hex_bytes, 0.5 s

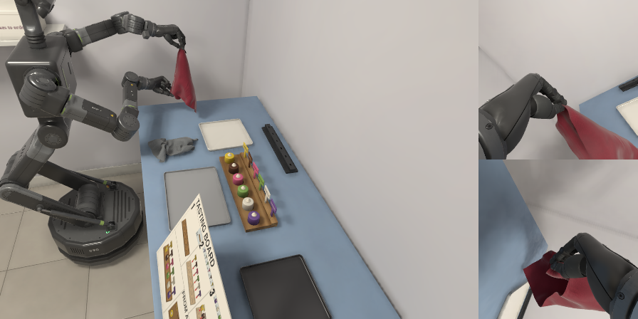R -297 829 1451, 89 45 -13, 14 0 99, 0, tips 17 42 125, 24 49 125, 6 47 125, -10 43 56, -22 42 51. L -230 567 1436, 53 83 19, -77 56 -30, 0, tips 13 -41 125, 24 -47 124, 6 -51 126, -11 -43 56, -22 -42 51. Base. Camera 1770, 5 66 75, 100 -7 0

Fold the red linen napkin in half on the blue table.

71768465D6B5A2E87BFFA8008008008008008008008008008008008008008008008DC7AC86A7337C5789FFF800800800800800800800800800800800800800800800800800800
